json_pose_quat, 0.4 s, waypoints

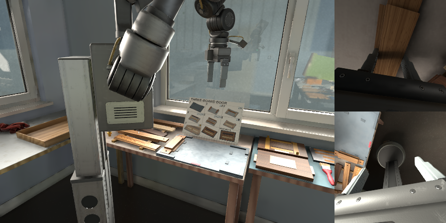R 379 -79 477, 0 0 -100, 0 -100 0, 110. L -44 801 21, 0 0 -100, 87 -50 0, 52. Base. Camera 75 -786 593, 16 94 -30, 99 -16 0
{"right": {"position": [0.379, -0.079, 0.477], "rotation": [0.000, 1.000, 0.000, 0.000], "gripper": 0.110}, "left": {"position": [-0.044, 0.801, 0.021], "rotation": [0.002, -0.865, -0.502, 0.000], "gripper": 0.052}, "base": [0.000, 0.000, 0.000]}

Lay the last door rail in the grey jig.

{"left": {"position": [-0.038, 0.795, 0.052], "rotation": [0.003, -0.865, -0.502, -0.001], "gripper": 0.042}}
